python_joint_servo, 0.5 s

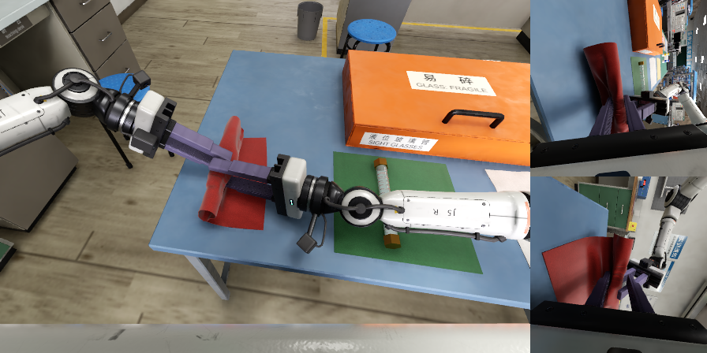R joints 57 41 -96 113 -71 -11 -143, 424 86 69, 35 93 -14, 2 14 99, 39. L joints 65 52 -76 91 -49 62 11, 457 88 67, -12 -84 -53, -8 -52 85, 25. Torso joints 300. Base. Head 0 55. Camera 142 0 458, 57 0 -82, 0 -100 0
right.servo_j([0.997, 0.719, -1.674, 1.975, -1.245, -0.184, -2.504])
right.gripper.move(0.039)
left.servo_j([1.134, 0.901, -1.329, 1.581, -0.851, 1.074, 0.198])
left.gripper.move(0.025)
torso.move(0.300)
base.move(0.000, 0.000, 0.000)
head.move(-0.001, 0.959)

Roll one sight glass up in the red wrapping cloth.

right.servo_j([0.984, 0.734, -1.661, 1.983, -1.271, -0.174, -2.486])
left.servo_j([1.133, 0.901, -1.329, 1.581, -0.850, 1.074, 0.197])
left.gripper.move(0.017)
